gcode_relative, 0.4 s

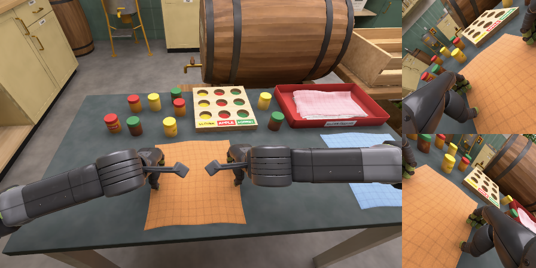R 420 -118 19, 1 3 -100, 100 4 1, 46, tips 15 16 124, 21 77 126, 4 77 126, -12 77 122, -28 79 109. L 419 99 19, 1 -3 -100, -100 5 -1, 47, tips 15 -16 124, 21 -78 125, 4 -77 125, -12 -77 122, -28 -79 110. Base. Head -3 42. Camera 117 -5 512, 68 -4 -73, -5 -100 0

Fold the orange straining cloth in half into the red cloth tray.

T1 G91 G1 X0.0 Y0.9 Z-1.6 A0.0 B0.0 C0.0 S49.0
T1 M100 (ring) 0.0 1.1 -0.5
T2 G91 G1 X0.0 Y-0.1 Z-2.1 A0.0 B0.0 C0.0 S47.9
